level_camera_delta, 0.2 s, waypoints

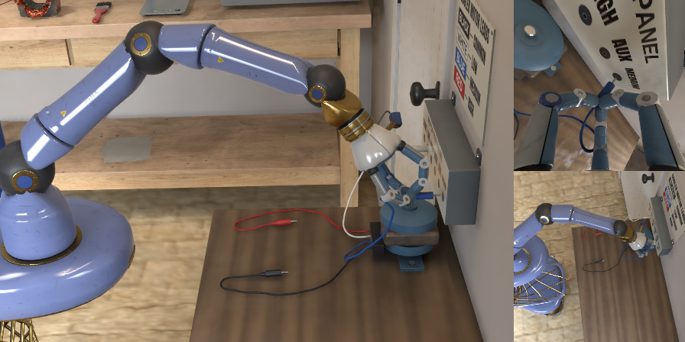R 237 699 1130, 60 76 -25, 23 -46 -86, 2, tips 0 -10 133, 8 4 130, -6 6 134. Base. Camera 885, -3 49 87, 100 6 0

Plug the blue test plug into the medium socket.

R505502498500500500498t500504497i499500500m506494495 B500500500
